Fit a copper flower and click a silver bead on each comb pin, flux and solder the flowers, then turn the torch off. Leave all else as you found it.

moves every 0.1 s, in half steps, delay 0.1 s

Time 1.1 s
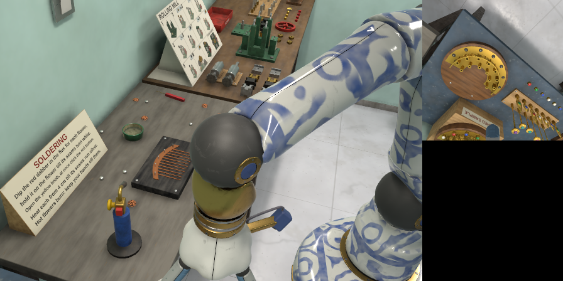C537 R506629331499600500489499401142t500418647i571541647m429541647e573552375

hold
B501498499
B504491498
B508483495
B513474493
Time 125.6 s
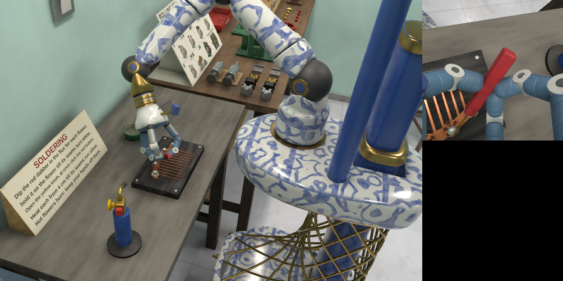C537 R477684459533575442414500450008t500482632i507506630m494506631e511590530

R500524500
hold
hold
R500500500
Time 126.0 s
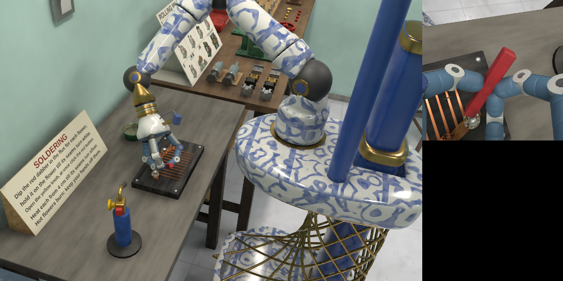C537 R477688458533575442414499450008t500482632i507506630m495506631e510592530

hold
hold
hold
hold
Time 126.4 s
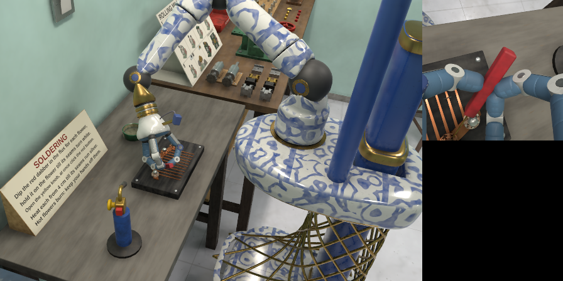C537 R477688458533575442414499450008t500482632i507506630m495506631e510592530

hold
hold
hold
hold
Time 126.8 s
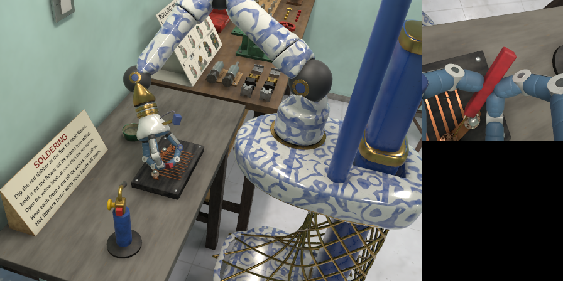C537 R477688458533575442414499450008t500482632i507506630m495506631e510592530

hold
hold
hold
hold
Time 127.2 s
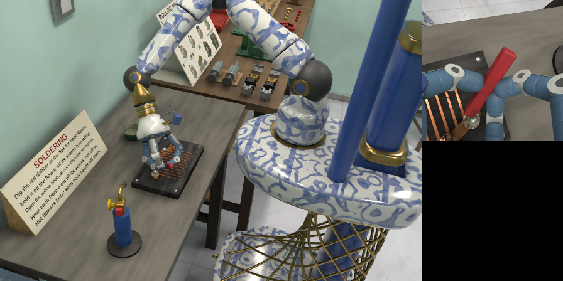C537 R477688458533575442414499450008t500482632i507506630m495506631e510592530

hold
hold
hold
hold
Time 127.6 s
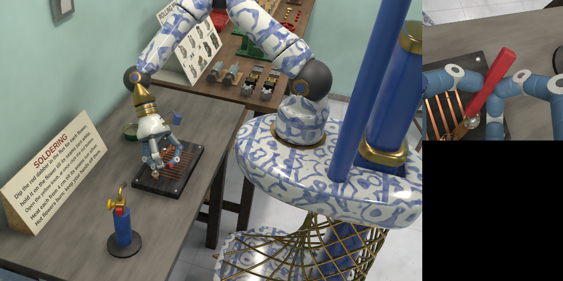C537 R477688458533575442414499450008t500482632i507506630m495506631e510592530

hold
hold
hold
hold
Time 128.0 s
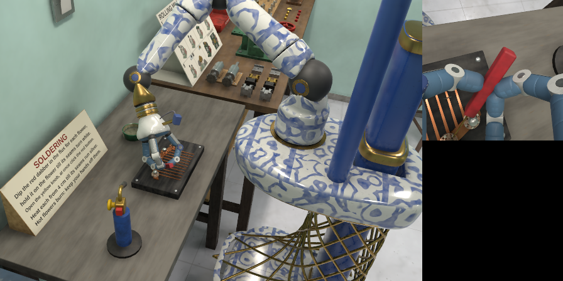C537 R477688458533575442414499450008t500482632i507506630m495506631e510592530

hold
hold
hold
R502480499
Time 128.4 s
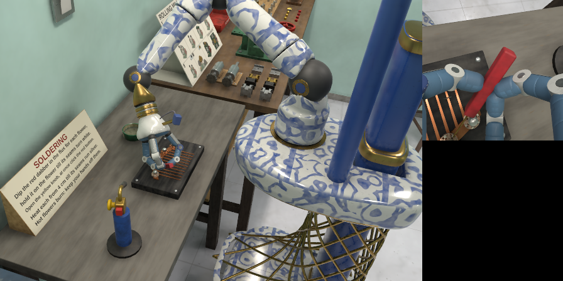C537 R477688458533575442414499450008t500482632i507506630m495506631e510592530

R498462501e515482503
R483464532e516490513
R464480566e511506522
R452492589e503520526
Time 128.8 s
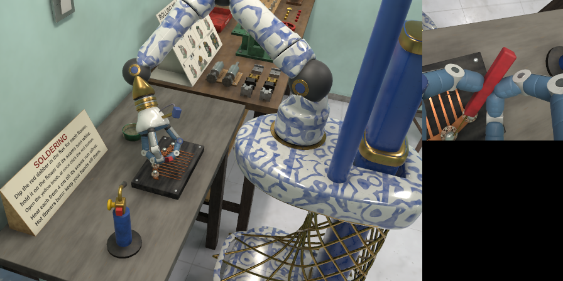C537 R475682463533575442413499450008t500482632i507506630m494506631e513590533

R448498597e498530525
R448502597
R448504597
R447502596
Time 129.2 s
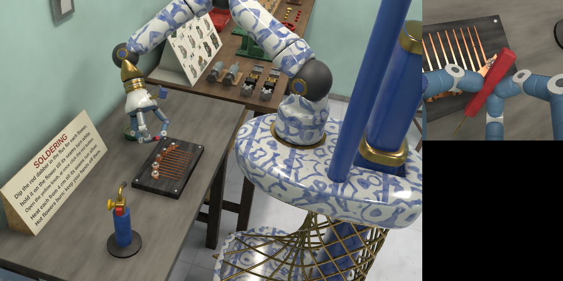C537 R464681483533574442413499450008t500482632i507506630m494506631e512597538

R448504594
R455520581
R466540562
R481550534
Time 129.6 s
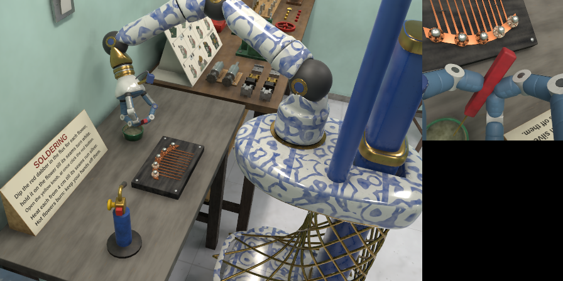C537 R454684502533574442413499450008t500482632i507506630m494506631e508608539

R495550509
R500532500
R499508498
R500478500
